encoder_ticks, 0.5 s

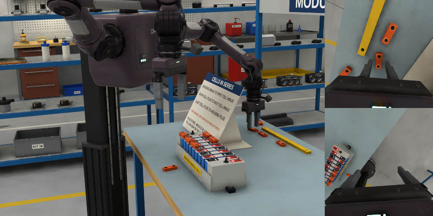R joints 152 54 -146 100 -85 31 120, 454 -378 365, 0 0 -100, 0 -100 0, 110. L joints 89 83 -126 81 -53 6 -114, 351 564 30, 0 -1 -100, -41 -91 1, 38. Torso joints 858. Base. Camera 1059 -1394 638, -51 82 -24, 85 52 -3
3778,2666,383,3187,1086,2396,3418,110,3057,2994,609,2970,1450,2113,749,38,858,0,0,2048

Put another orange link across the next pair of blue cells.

3778,2666,384,3188,1087,2395,3419,110,3015,2974,611,2958,1491,2111,764,38,858,0,0,2048
